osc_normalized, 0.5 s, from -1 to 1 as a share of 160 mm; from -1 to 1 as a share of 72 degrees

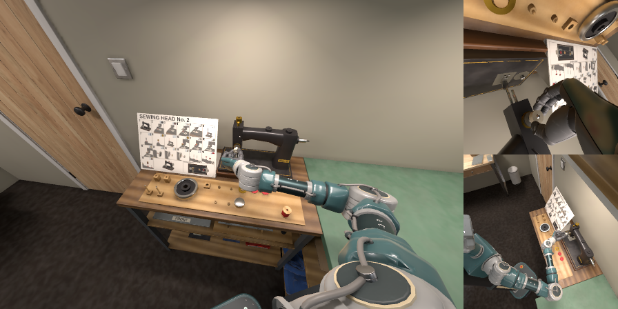R 606 -232 175, 87 -49 0, 39 68 -62, 16, tips 14 31 124, 24 61 125, 6 61 125, -9 40 59, -21 40 54. Base. Head -21 44. Camera 130 -33 654, 68 -25 -69, -35 -94 0

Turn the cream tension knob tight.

[0.008, 0.014, 0.006, 0.518, -0.289, 0.005, 0.94, -0.017, -0.114, 0.042, 0.010, 0.051, 0.017, 0.004, 0.056, 0.026, -0.002, -0.001, -0.004, -0.005, 0.001, -0.003, 0.000, 0.000, -0.001, 0.000, 0.000]
